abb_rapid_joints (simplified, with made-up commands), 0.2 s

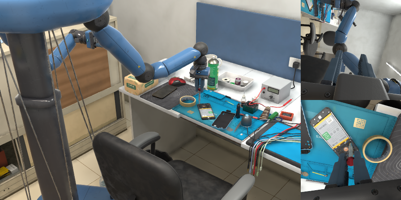R joints 52 28 77 0 -106 -42, 397 -628 875, 0 0 -100, 18 98 0, 16. L joints -14 22 87 92 -96 19, 473 -112 1097, -35 -94 -1, -1 0 100, 35. Torso joints 686. Base. Camera -1325 -737 1774, 85 19 -49, 19 -98 -4
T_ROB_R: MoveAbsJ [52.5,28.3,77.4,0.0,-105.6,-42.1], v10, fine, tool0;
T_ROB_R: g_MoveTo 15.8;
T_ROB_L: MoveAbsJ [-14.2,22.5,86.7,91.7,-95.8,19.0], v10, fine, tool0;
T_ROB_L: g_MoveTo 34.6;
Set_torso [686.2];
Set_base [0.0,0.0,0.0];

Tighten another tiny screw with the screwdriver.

T_ROB_R: MoveAbsJ [52.5,28.2,76.6,0.0,-104.8,-31.7], v20, fine, tool0;
T_ROB_R: g_MoveTo 0.5;
T_ROB_L: MoveAbsJ [-14.3,22.6,86.4,91.6,-95.8,18.9], v10, fine, tool0;
Set_base [-0.1,0.0,0.0];
